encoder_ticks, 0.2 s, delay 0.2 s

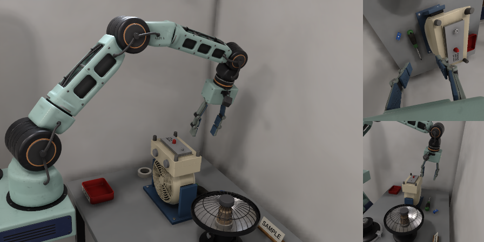R joints -10 41 -12 68 22 79 88, 598 102 263, -13 24 -96, -99 3 14, 70. Torso joints 349. Base. Camera -111 -945 841, 47 79 -40, 87 -48 7
1933,2518,1916,2821,2295,2952,3048,70,349,0,0,2048

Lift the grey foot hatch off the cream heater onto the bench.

1787,2295,1868,3121,2149,2800,3125,70,349,0,0,2048
